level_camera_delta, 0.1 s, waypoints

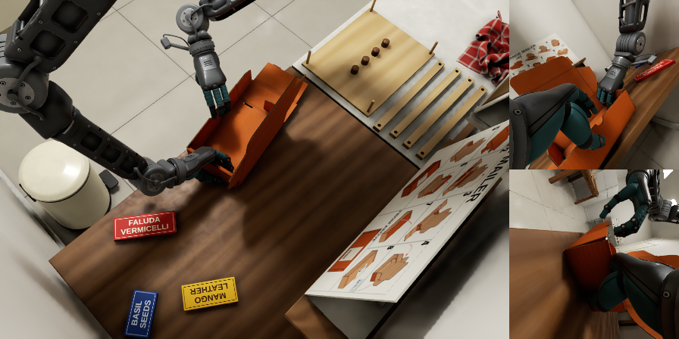R -33 1058 488, 63 76 -15, 44 -19 88, 5, tips 16 37 123, 21 57 124, 4 58 124, -13 57 122. L -58 991 650, 16 90 -40, -33 43 84, 45, tips 15 -17 125, 21 -77 126, 4 -77 125, -12 -77 122. Base. Camera 1079, 5 90 43, 100 -5 0

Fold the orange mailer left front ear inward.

R500508502497499495495t501510497i500495499m500499499r500496499 L508514495501500500500t500500500i500500500m500500500r500500500
